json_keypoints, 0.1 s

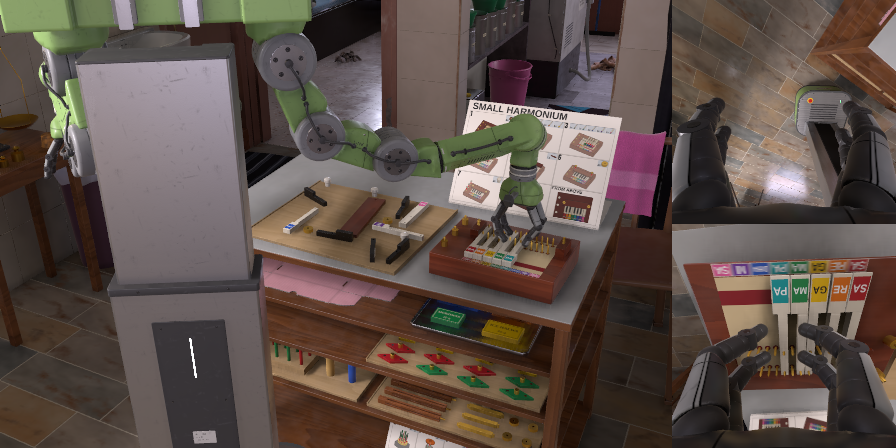R 186 -709 887, 0 0 -100, 54 84 0, 33, tips 18 -25 147, 18 24 147, -18 24 146, -18 -24 147. L 398 348 1011, 0 0 -100, 0 -100 0, 126, tips 18 74 147, 18 -74 147, -18 -74 147, -18 74 147. Base. Camera -1350 -281 1715, 89 0 -45, -2 -100 -4
{"right": {"points": [186.1, -709.4, 1007.4, 172.0, -731.3, 887.3, 200.7, -686.8, 887.5], "thumb": [18.4, -25.0, 146.5], "index": [18.4, 24.0, 146.6], "middle": [-18.4, 24.3, 146.5], "ring": [-18.4, -24.2, 146.7]}, "left": {"points": [398.4, 347.8, 1131.3, 398.2, 275.0, 1011.1, 398.3, 421.1, 1011.5], "thumb": [18.4, 74.0, 146.6], "index": [18.4, -74.1, 146.5], "middle": [-18.4, -74.1, 146.5], "ring": [-18.4, 74.1, 146.5]}, "base": [0.0, 0.0, 0.000]}

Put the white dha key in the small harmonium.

{"right": {"points": [192.6, -697.4, 1011.3, 175.6, -723.5, 891.2, 209.9, -670.1, 891.5], "thumb": [18.4, -30.0, 146.5], "index": [18.4, 29.7, 146.5], "middle": [-18.4, 30.0, 146.4], "ring": [-18.4, -29.9, 146.6]}, "left": {"points": [398.4, 347.9, 1131.3, 398.3, 275.0, 1011.2, 398.4, 421.1, 1011.3]}, "base": [-0.1, -0.1, 0.000]}
